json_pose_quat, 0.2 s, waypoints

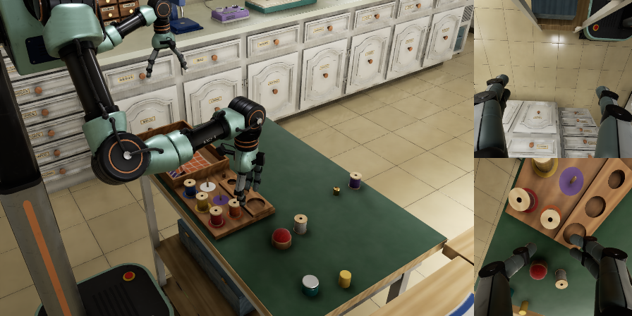R 384 -402 99, 0 0 -100, 82 58 0, 50, tips 0 -34 146, 12 33 147, -12 33 147. L 505 338 162, 0 0 -100, -100 0 0, 126, tips 0 75 145, 12 -74 147, -12 -74 146. Base. Camera -117 -1169 827, 44 71 -56, 84 -54 -2
{"right": {"position": [0.384, -0.402, 0.099], "rotation": [0.001, -0.460, -0.888, -0.001], "gripper": 0.050, "thumb": [0.000, -0.034, 0.146], "index": [0.012, 0.033, 0.147], "middle": [-0.012, 0.033, 0.147]}, "left": {"position": [0.505, 0.338, 0.162], "rotation": [0.002, -0.708, 0.707, 0.001], "gripper": 0.126, "thumb": [0.000, 0.075, 0.145], "index": [0.012, -0.074, 0.147], "middle": [-0.012, -0.074, 0.146]}, "base": [0.000, 0.000, 0.000]}

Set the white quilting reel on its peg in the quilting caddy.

{"right": {"position": [0.399, -0.418, 0.100], "rotation": [0.000, -0.460, -0.888, -0.001]}}
